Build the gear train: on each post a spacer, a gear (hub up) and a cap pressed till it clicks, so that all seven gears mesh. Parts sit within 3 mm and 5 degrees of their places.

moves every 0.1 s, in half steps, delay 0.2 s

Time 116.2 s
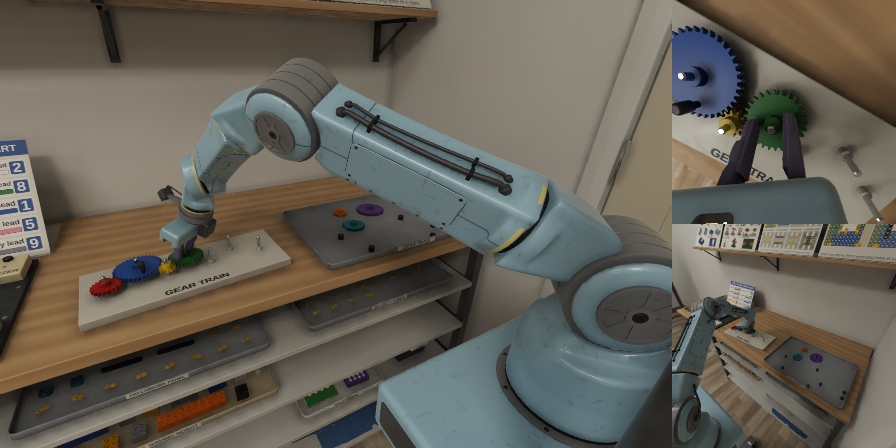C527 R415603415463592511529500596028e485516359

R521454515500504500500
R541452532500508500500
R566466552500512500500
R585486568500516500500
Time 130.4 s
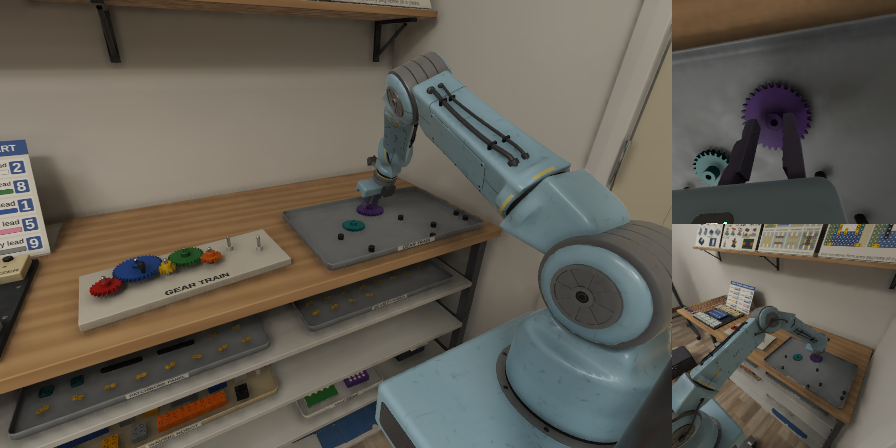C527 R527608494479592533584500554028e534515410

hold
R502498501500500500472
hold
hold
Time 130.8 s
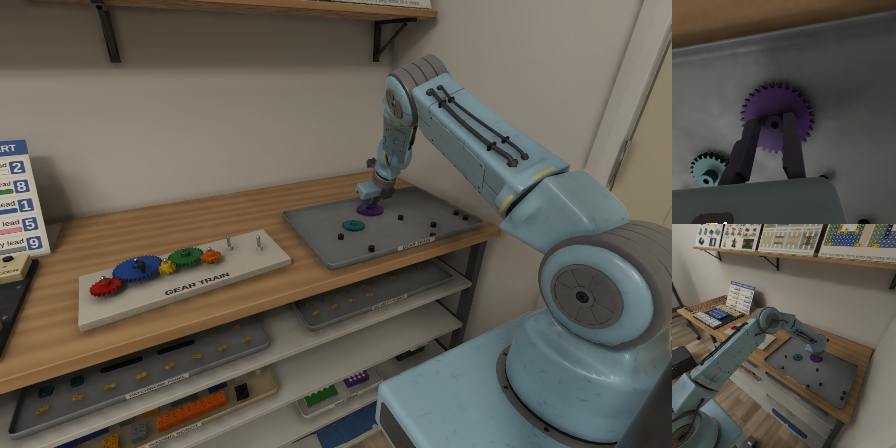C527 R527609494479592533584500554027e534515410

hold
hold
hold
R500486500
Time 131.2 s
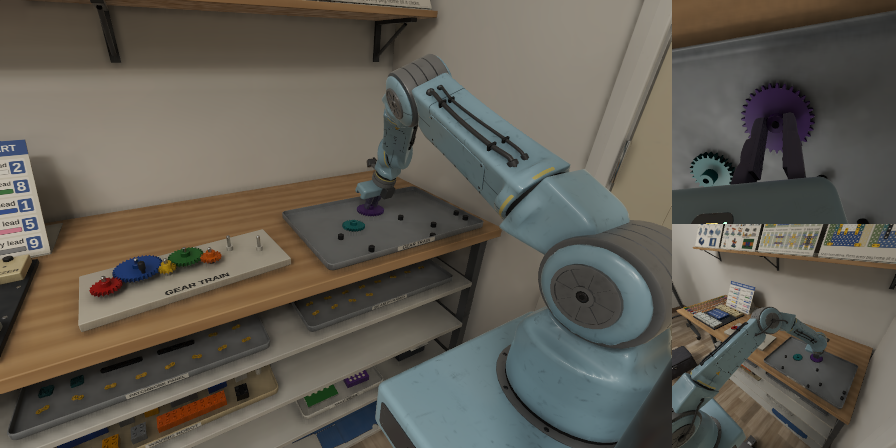C527 R527609494479592533584500554018e534515410

R498466499
R495438497
R489420491498498499500
R471424478500494500500
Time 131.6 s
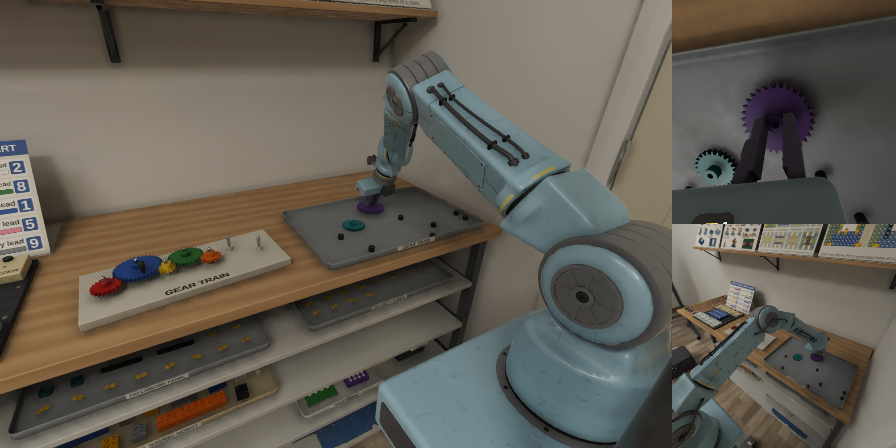C527 R527604494479592533584500554018e533511408

R450450462500488500500
R426476445500482500500
R408494432500476500500
R400504427498474499500
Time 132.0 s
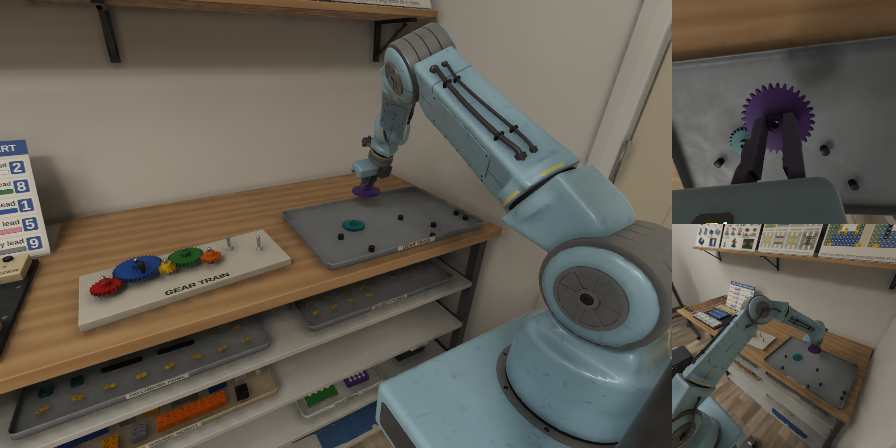C527 R519590488477592532580500560018e529501400

R400504427498474499500
R401504425500476500500
R404504427500476500500
R401506425500474500500
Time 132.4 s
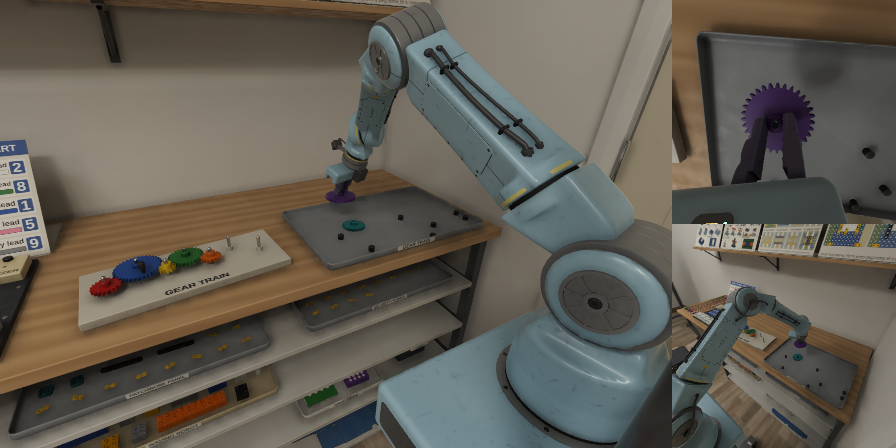C527 R497591472472592526568500574018e521497390

R401504428500474500500
R399502424499474502500
R403504429500476500500
R406504431500476500500
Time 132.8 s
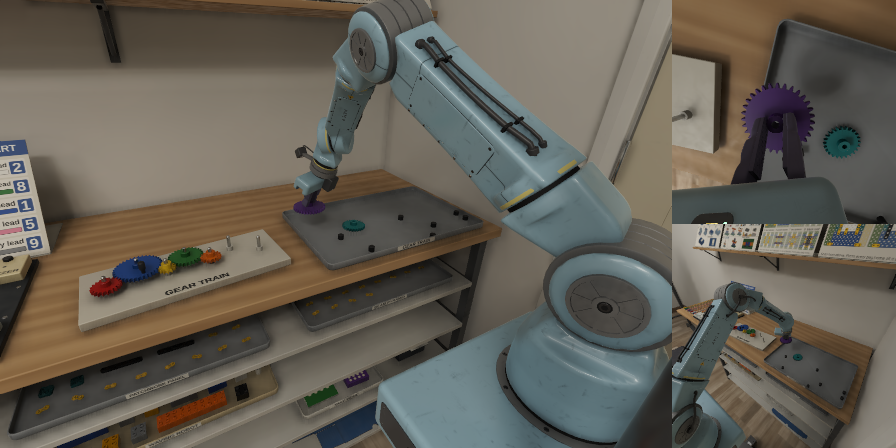C527 R476592456467592521552500585018e513496382

R407504429500476500500
R423502441500480500500e475506475
R439502453500486500500
R459502470499490502500
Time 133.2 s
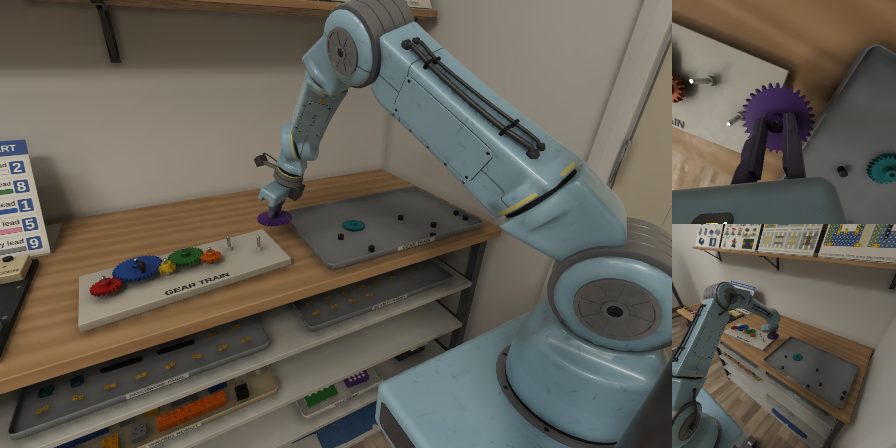C527 R456593441464592514536500593018e506497375

R474502482500494500500
R489500491500496500500
hold
hold
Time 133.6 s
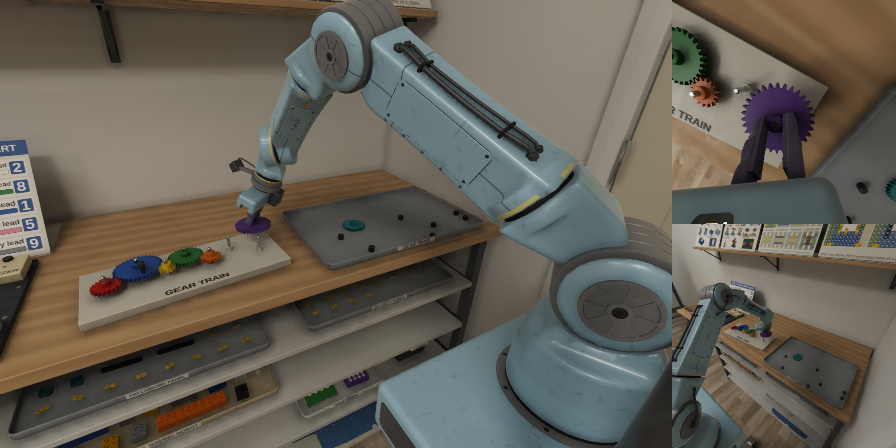C527 R448593435463592512530500595018e503498373

hold
hold
hold
hold
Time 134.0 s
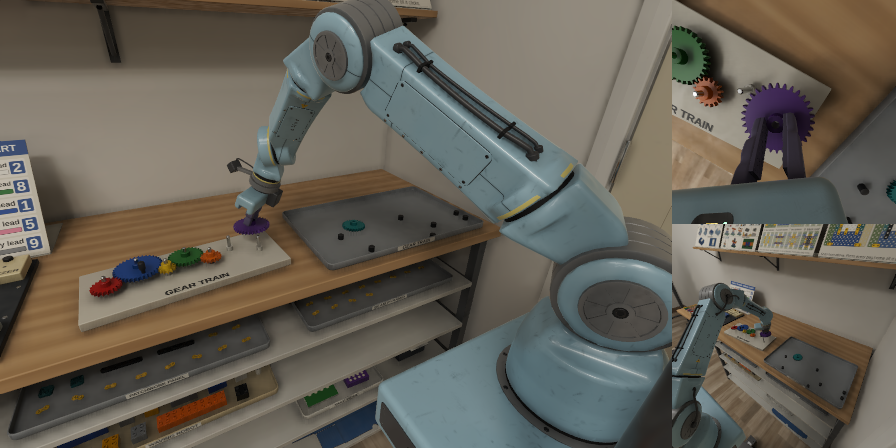C527 R448593434463592512530500596018e504498373

R485502493
R469502486
R452504475
R447504472
R455504475
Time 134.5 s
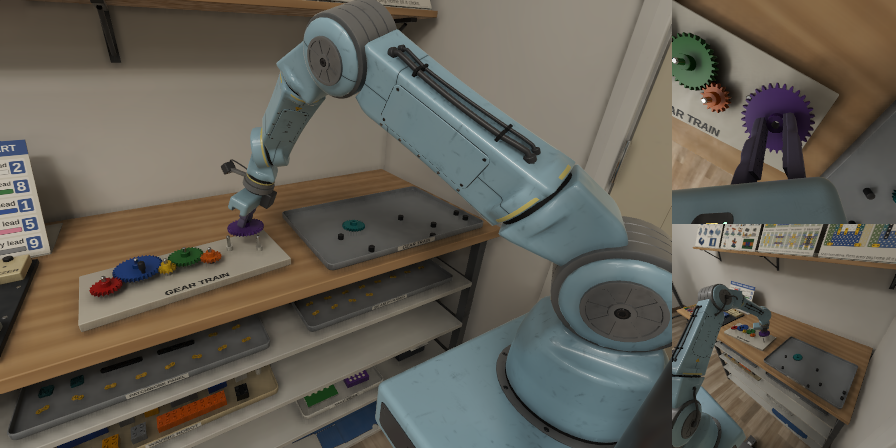C527 R442593432463592512530500596018e500500371

R472502485
R487506494
R496512500
R500514500
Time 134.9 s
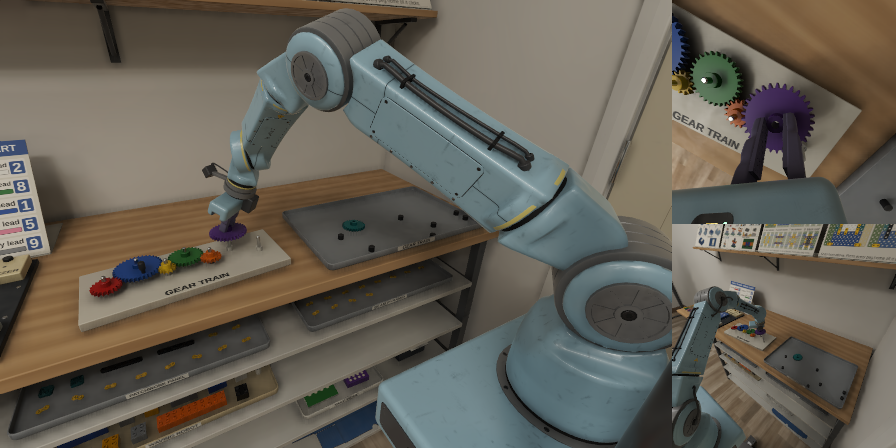C527 R435594428463592512530500596018e496503367

R500512500
hold
hold
hold
